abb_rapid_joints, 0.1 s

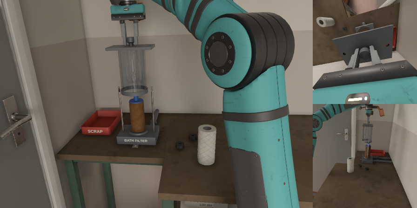R joints 2 10 62 0 108 36, 723 -24 400, 0 0 -100, 62 79 0, 29. Camera -50 324 469, 81 -47 -35, -51 -86 -4
MoveAbsJ [2.0,10.2,61.9,-0.1,107.8,36.0], vmax, fine, tool0;
g_MoveTo 29.2;

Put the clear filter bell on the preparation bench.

MoveAbsJ [0.2,5.5,65.4,0.0,108.9,37.7], vmax, fine, tool0;
g_MoveTo 19.4;
